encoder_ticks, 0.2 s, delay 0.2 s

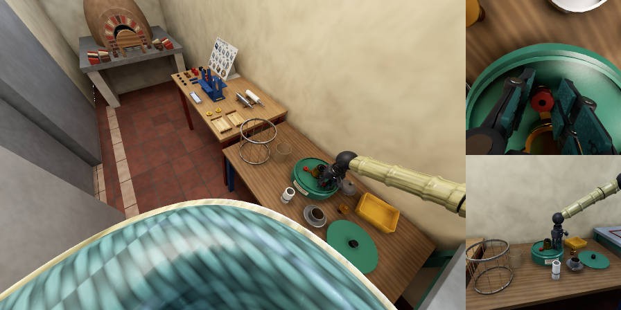R joints 89 26 59 90 -92 -59 -134, 756 -71 815, 0 0 -100, -32 95 0, 32. Torso joints 781. Base. Camera 107 49 1622, 46 40 -80, 66 -75 0
3057,2348,2719,3076,1007,1381,527,32,781,0,0,2048

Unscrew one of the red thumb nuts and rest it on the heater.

3051,2347,2724,3071,1005,1382,1061,32,785,0,0,2048
